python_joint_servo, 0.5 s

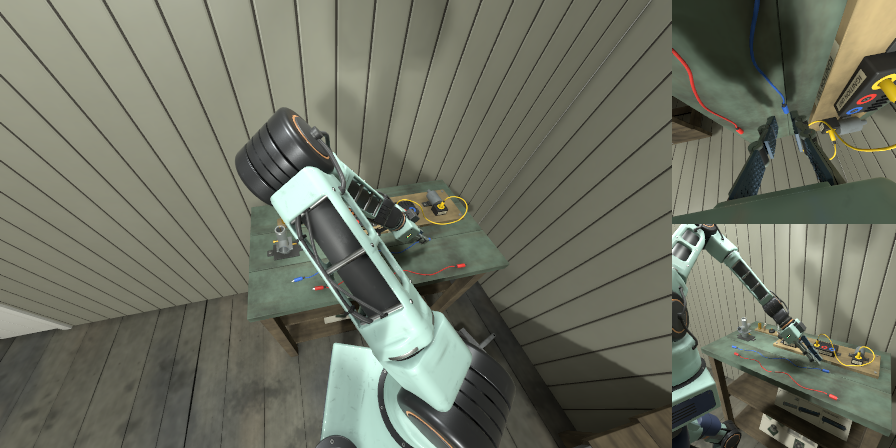R joints -56 54 -49 124 -34 12 -61, 496 -83 57, 32 -63 -71, 89 45 1, 25. Torso joints 351. Base. Camera -4 145 682, 63 9 -77, 14 -99 0
arm.servo_j([-0.976, 0.945, -0.860, 2.165, -0.585, 0.209, -1.060])
arm.gripper.move(0.025)
torso.move(0.351)
base.move(0.000, 0.000, 0.000)

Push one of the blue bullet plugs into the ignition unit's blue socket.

arm.servo_j([-0.905, 1.027, -0.844, 2.120, -0.586, 0.146, -1.052])
